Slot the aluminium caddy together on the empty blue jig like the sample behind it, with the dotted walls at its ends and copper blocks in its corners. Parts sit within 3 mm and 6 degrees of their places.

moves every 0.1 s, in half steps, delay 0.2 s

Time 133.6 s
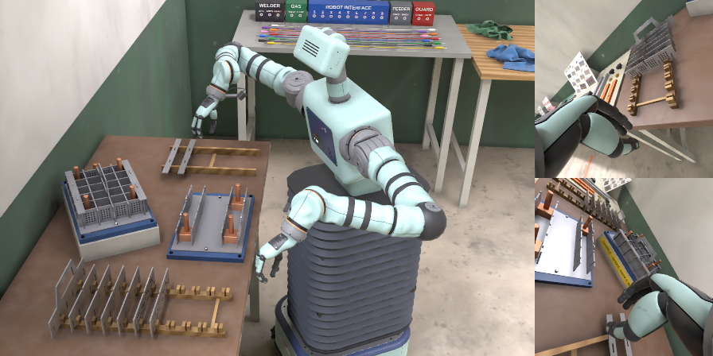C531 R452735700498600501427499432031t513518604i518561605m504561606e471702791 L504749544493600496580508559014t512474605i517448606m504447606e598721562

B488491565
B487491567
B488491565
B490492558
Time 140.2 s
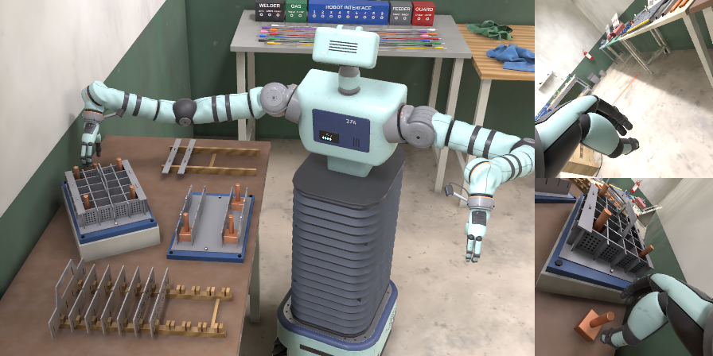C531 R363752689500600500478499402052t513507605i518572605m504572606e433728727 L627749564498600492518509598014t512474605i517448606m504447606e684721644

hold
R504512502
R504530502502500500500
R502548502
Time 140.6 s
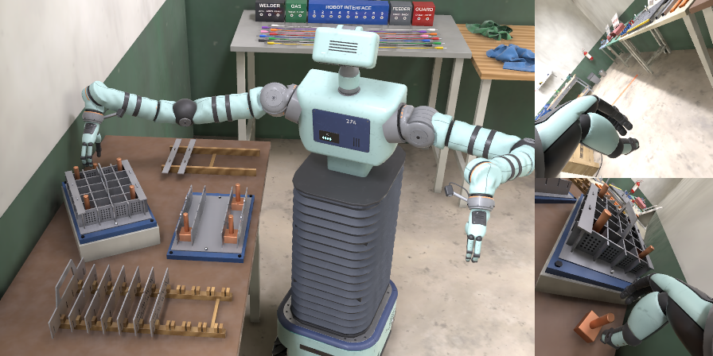C531 R363752689500600499478499402052t513507605i518572605m504572606e433729727 L627749564498600492518509598014t512474605i517448606m504447606e684721644

R502560502
R504560502
R504556502
R502542502
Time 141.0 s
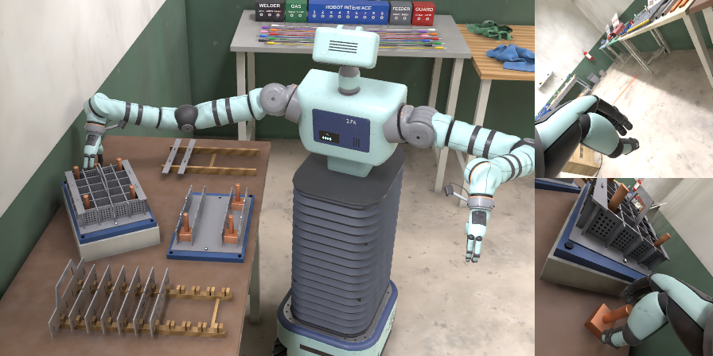C531 R364764689500600500478500402052t513507605i518572605m504572606e434734728 L627749564498600492518509598014t512474605i517448606m504447606e684721644

R502526500
R502512500
hold
hold
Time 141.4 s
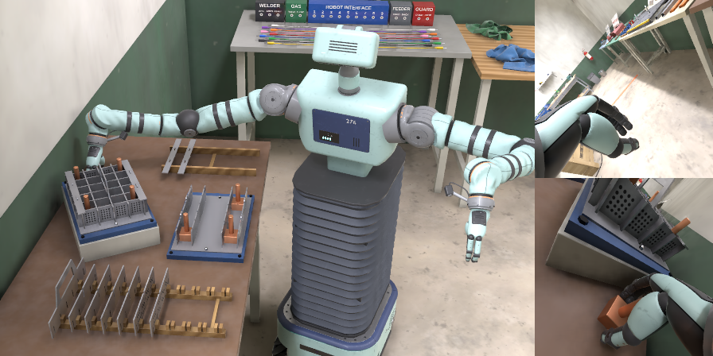C531 R364773689500600500478500402052t513507605i518572605m504572606e436739728 L627749564498600492518509598014t512474605i517448606m504447606e684721644

Rt500503500i500497500m500497500
Rt500506500i500495500m500495500
Ri500495500m500495500
Rt500505500i500495500m500494500
Rt500504500i500495500m500494500
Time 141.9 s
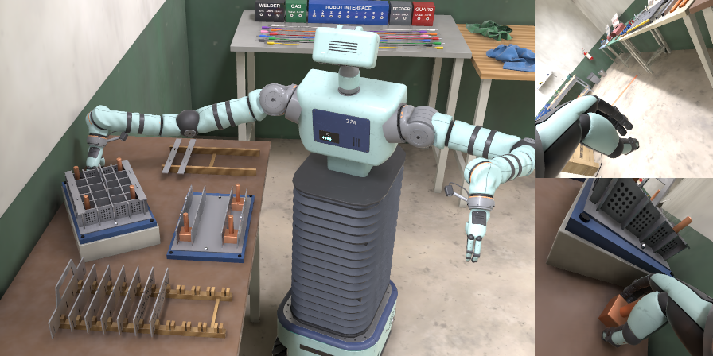C531 R364773689500600500478500402045t513510605i518568605m504568606e436739728 L627749564498600492518509598014t512474605i517448606m504447606e684721644

Rt500504500i500495500m500494500
Rt500504500i500495500m500494500
Rt500499500i500495500m500499499
Rt500504500i500498500m500498499
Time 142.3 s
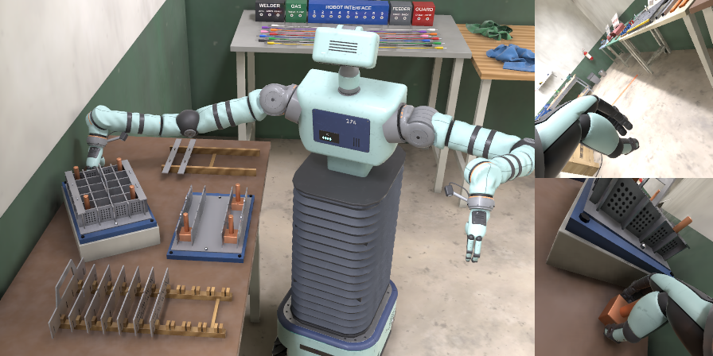C531 R364773689500600500478500402035t513514605i518562605m504562606e436739728 L627749564498600492518509598014t512474605i517448606m504447606e684721644

Rt501512498i500494499m500495498
Rt501521495i499490497m500493498
Rt502521495i499488497m500492498
Rt502522495i499487497m500491498
hold
Ri500487497
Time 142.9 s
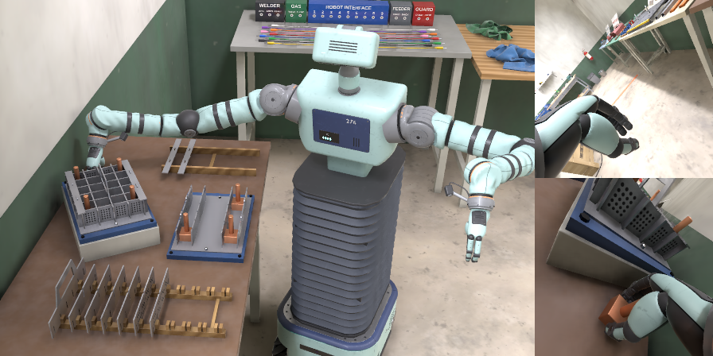C531 R364773689500600500478500402032t513516605i517561605m503561606e436739728 L627749564498600492518509598014t512474605i517448606m504447606e684721644

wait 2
R506476501
R508452501
R510426501
R516404502
R533400507
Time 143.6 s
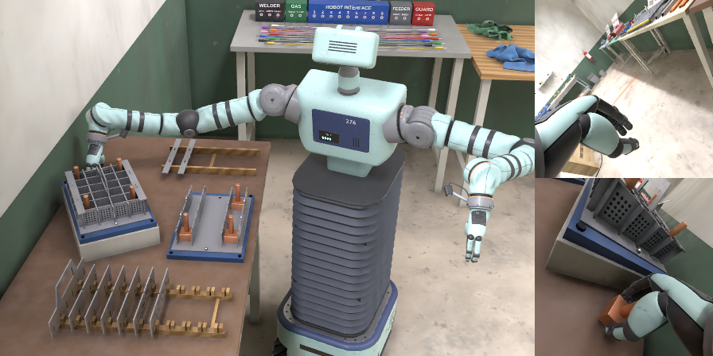C531 R364769689500600501478501402032t513516605i518561605m503561606e436739729 L627749564498600492518509598014t512474605i517448606m504447606e684721644

R551412515498500498500t500521494
R572442524498498496500
R591472532500496496500
R599488536500496496500e530548576
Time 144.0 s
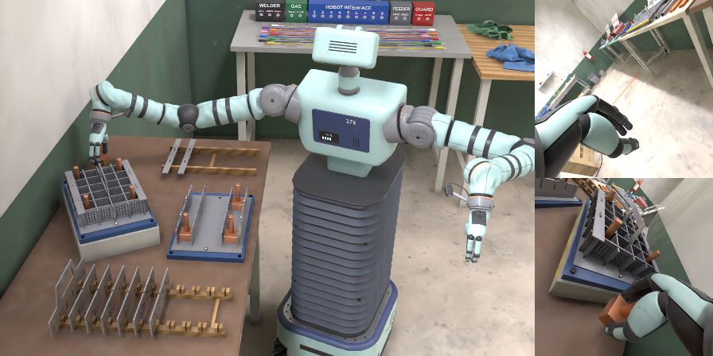C531 R370750690500600500478500402032t513516605i518561605m503561606e435736734 L627749564498600492518509598014t512474605i517448606m504447606e684721644

R601494537499496494500
R601496531499494494500
R604494523499494494500
R606494509499494492500e533516552
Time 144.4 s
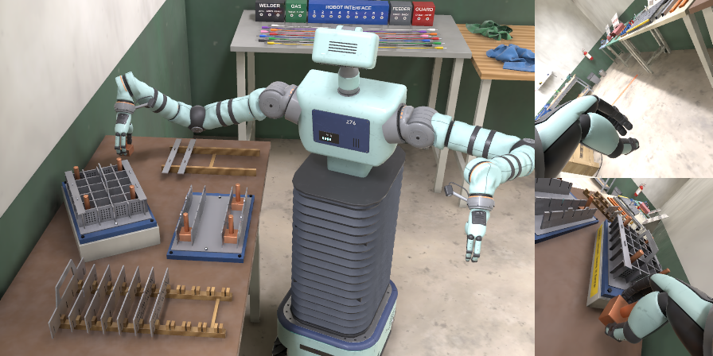C531 R391747697501600500480500402032t512516604i518561605m503561606e442746751 L627749565498600492518509598014t512474605i517448606m504447606e684721644

R603494493501494492500e524512537
R598496470501494492500e514506522
R590496451499494492500e502500504
R579494436499494494500e490496485
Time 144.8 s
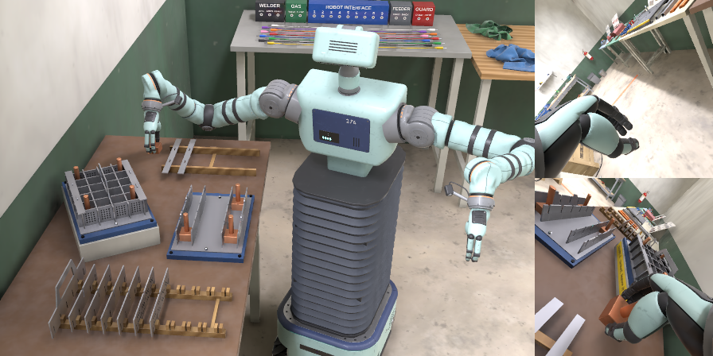C531 R413747699503600500484500401032t512516604i518561605m503561606e449751763 L627748565498600492518509598014t512474605i517448606m504447606e684721643

R570496425499496494500e481494470
R559494416499496494500e472490455
R551494411498494496500
R550494409496496496500
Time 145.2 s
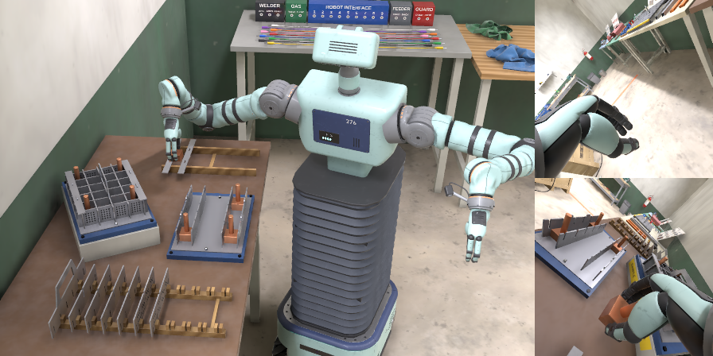C531 R431747686507600500487501401032t512516604i518561605m503561606e447750761 L627749564498600492518509598014t512474605i517448606m504447606e684721643

R549494411496496496500e473488431
R547498414496496496500e479496427
R540504424t502521495m500491497e487502432
R527516451496498498500
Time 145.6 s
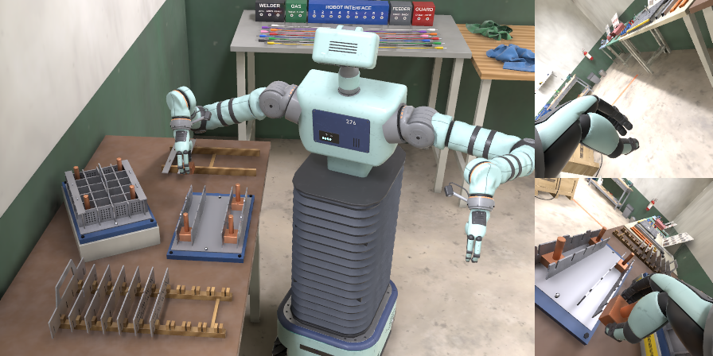C531 R441747666510600501491502400032t512516604i518561605m503561606e441746748 L627749564498600492518509598014t512474605i517448606m504447606e684721643

R514524477
R505516494
hold
hold
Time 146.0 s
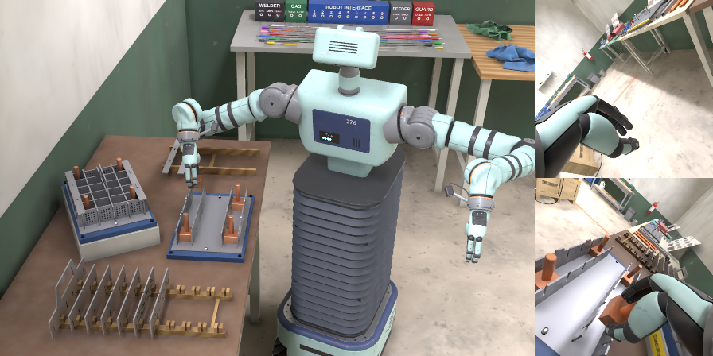C531 R448751654511599500492501400032t512516604i518561605m503561606e440748738 L627749564498600492518509598014t512474605i517448606m504447606e684721644

hold
R500504500500500504500
R500510500499500506500
R502510502
